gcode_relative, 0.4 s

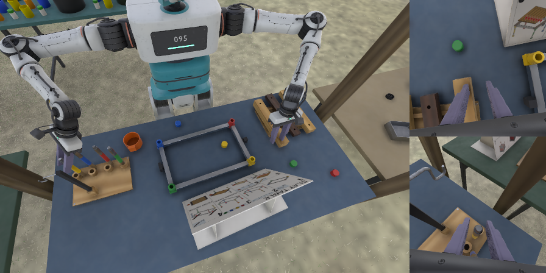R 409 -529 142, 31 -47 -83, -84 -54 0, 38. L 462 373 71, 20 2 -98, 8 -100 0, 40. Base. Camera 806 -91 854, -48 15 -86, 25 97 3

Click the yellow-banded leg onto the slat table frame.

T1 G91 G1 X0.0 Y0.0 Z0.0 A0.0 B0.0 C0.0 S0.1
